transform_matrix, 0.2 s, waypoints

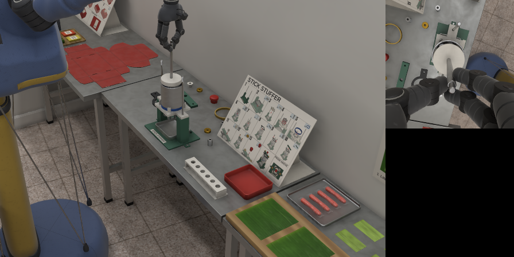R 576 -203 422, -3 -1 -100, -95 -30 3, 0, tips 0 -12 176, 15 13 178, -15 3 175. Base. Camera -201 -2009 1330, 36 75 -56, 90 -43 1
matrix: 0.296 -0.955 -0.030 0.576 -0.955 -0.296 -0.007 -0.203 -0.003 0.031 -1.000 0.422; gripper: 0.000; thumb: 0.000 -0.012 0.176; index: 0.015 0.013 0.178; middle: -0.015 0.003 0.175
base: 0.000 0.000 0.000

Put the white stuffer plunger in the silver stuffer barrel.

matrix: 0.295 -0.955 -0.029 0.577 -0.955 -0.295 -0.006 -0.203 -0.002 0.029 -1.000 0.412; thumb: 0.000 -0.005 0.173; index: 0.015 0.000 0.173; middle: -0.015 0.002 0.174
